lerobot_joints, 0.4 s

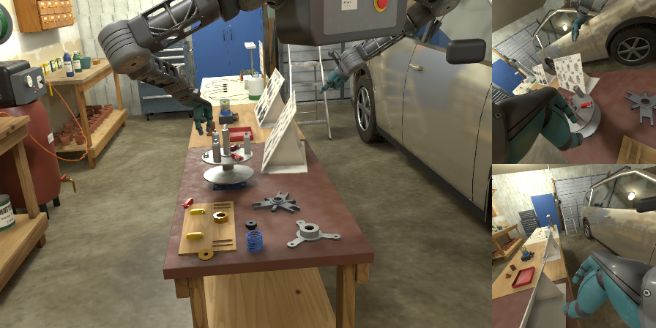R joints 40 78 -83 114 -8 -49 161, 504 -392 319, 57 35 -74, 53 -85 0, 26, tips 15 18 125, 15 76 126, 6 43 74, -10 41 66. L joints 38 64 -71 109 78 -33 -30, 434 207 280, 4 -3 -100, -45 89 -4, 11, tips 15 -28 124, 15 -65 126, 6 -43 74, -10 -41 66. Torso joints 659. Base. Camera -949 867 704, 81 -48 -34, -53 -85 -6
{"right_j1.pos": 40.1, "right_j2.pos": 77.9, "right_j3.pos": -83.5, "right_j4.pos": 114.0, "right_j5.pos": -7.8, "right_j6.pos": -49.4, "right_j7.pos": 161.3, "right_grip.pos": 27, "right_thumb_x.pos": 15.3, "right_thumb_y.pos": 18.3, "right_thumb_z.pos": 124.7, "right_index_x.pos": 15.1, "right_index_y.pos": 75.7, "right_index_z.pos": 125.7, "right_middle_x.pos": 6.3, "right_middle_y.pos": 43.2, "right_middle_z.pos": 73.8, "right_ring_x.pos": -10.0, "right_ring_y.pos": 40.5, "right_ring_z.pos": 65.7, "left_j1.pos": 37.6, "left_j2.pos": 64.4, "left_j3.pos": -71.3, "left_j4.pos": 108.8, "left_j5.pos": 77.9, "left_j6.pos": -32.8, "left_j7.pos": -29.9, "left_grip.pos": 12, "left_thumb_x.pos": 14.8, "left_thumb_y.pos": -28.2, "left_thumb_z.pos": 124.1, "left_index_x.pos": 15.5, "left_index_y.pos": -65.3, "left_index_z.pos": 125.6, "left_middle_x.pos": 5.8, "left_middle_y.pos": -43.4, "left_middle_z.pos": 74.0, "left_ring_x.pos": -9.9, "left_ring_y.pos": -40.7, "left_ring_z.pos": 66.3, "t1.pos": 658.6, "forward.pos": 0.0, "left.pos": 0.0, "turn_left.pos": 0.0}

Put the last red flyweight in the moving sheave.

{"right_j1.pos": 40.1, "right_j2.pos": 77.9, "right_j3.pos": -83.5, "right_j4.pos": 114.0, "right_j5.pos": -7.9, "right_j6.pos": -49.4, "right_j7.pos": 161.3, "right_grip.pos": 27, "right_thumb_x.pos": 15.3, "right_thumb_y.pos": 17.6, "right_thumb_z.pos": 124.6, "right_index_x.pos": 15.0, "right_index_y.pos": 75.9, "right_index_z.pos": 125.6, "right_middle_x.pos": 6.3, "right_middle_y.pos": 43.2, "right_middle_z.pos": 73.2, "right_ring_x.pos": -10.0, "right_ring_y.pos": 40.7, "right_ring_z.pos": 65.7, "left_j1.pos": 37.6, "left_j2.pos": 64.4, "left_j3.pos": -71.3, "left_j4.pos": 108.8, "left_j5.pos": 77.9, "left_j6.pos": -32.8, "left_j7.pos": -29.9, "left_grip.pos": 11, "left_thumb_x.pos": 14.6, "left_thumb_y.pos": -28.3, "left_thumb_z.pos": 124.1, "left_index_x.pos": 16.0, "left_index_y.pos": -65.7, "left_index_z.pos": 125.6, "left_middle_x.pos": 6.2, "left_middle_y.pos": -43.5, "left_middle_z.pos": 73.9, "left_ring_x.pos": -9.9, "left_ring_y.pos": -40.7, "left_ring_z.pos": 66.3, "t1.pos": 658.6, "forward.pos": -19.7, "left.pos": 11.4, "turn_left.pos": 13.3}
